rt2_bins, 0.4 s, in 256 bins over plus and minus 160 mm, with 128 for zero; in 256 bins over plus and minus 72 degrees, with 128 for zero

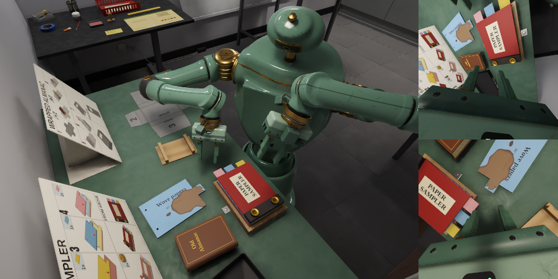R 458 -133 89, 40 15 -90, 36 -93 1, 44. L 470 70 235, 37 -21 -91, -36 87 -34, 40. Base. Camera 926 138 773, -59 -33 -74, -49 87 0

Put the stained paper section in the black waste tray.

0 147 132 119 128 129 101 152 128 128 128 128 128 128 163 128 128 128
